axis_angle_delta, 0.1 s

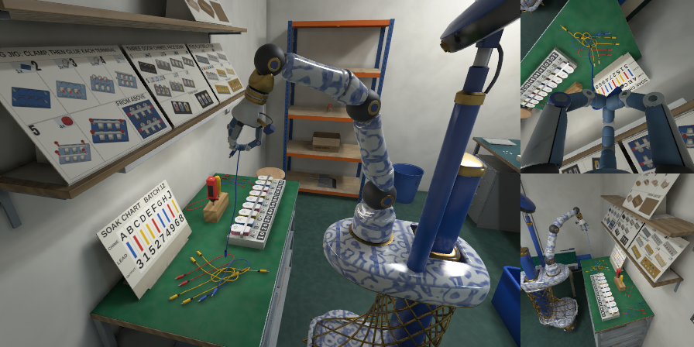R 507 225 562, 37 0 -93, 86 37 35, 1, tips 0 -9 133, 6 3 129, -7 7 133. Base. Camera 266 919 837, 21 -87 -43, -97 -24 0

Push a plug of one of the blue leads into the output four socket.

position: 0.0 0.0 0.0; gripper: 0.0; thumb: 0.0 0.7 -0.5; index: -0.4 -0.3 -0.3; middle: 0.9 -0.7 -0.8
base: 0.0 0.0 0.0
